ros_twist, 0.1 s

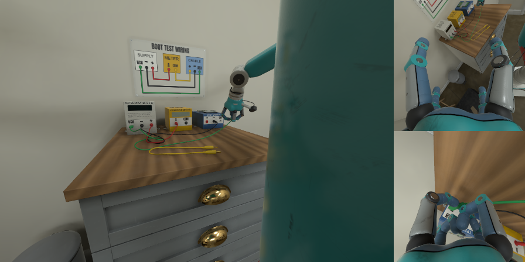R 324 -710 60, 25 -44 -86, 87 50 0, 8, tips 0 -11 111, 6 0 74, 0 10 111, -6 0 74. L 384 127 428, 26 -79 -55, -87 -45 23, 126, tips 0 73 123, 73 0 123, 0 -73 123, -73 0 123. Base. Head -58 13. Camera 126 -79 156, 52 -83 -23, -85 -53 0

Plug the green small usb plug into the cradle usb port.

right_twist: {linear: {x: 0.086, y: -0.069, z: -0.040}, angular: {x: -0.03, y: 0.00, z: 0.86}}
right_gripper: {position: 0.000}
right_thumb: {thumb_x: 0.000, thumb_y: 0.000, thumb_z: 0.000}
right_index: {index_x: 0.000, index_y: 0.000, index_z: 0.000}
right_middle: {middle_x: 0.000, middle_y: 0.000, middle_z: 0.000}
right_ring: {ring_x: 0.000, ring_y: 0.000, ring_z: 0.000}
left_twist: {linear: {x: 0.000, y: 0.000, z: 0.000}, angular: {x: 0.00, y: 0.00, z: 0.00}}
left_gripper: {position: 0.126}
left_thumb: {thumb_x: 0.000, thumb_y: 0.000, thumb_z: 0.000}
left_index: {index_x: 0.000, index_y: 0.000, index_z: 0.000}
left_middle: {middle_x: 0.000, middle_y: 0.000, middle_z: 0.000}
left_ring: {ring_x: 0.000, ring_y: 0.000, ring_z: 0.000}
cmd_vel: {linear: {x: 0.000, y: 0.000}, angular: {z: 0.00}}
head: {pan: 0.00, tilt: 0.00}
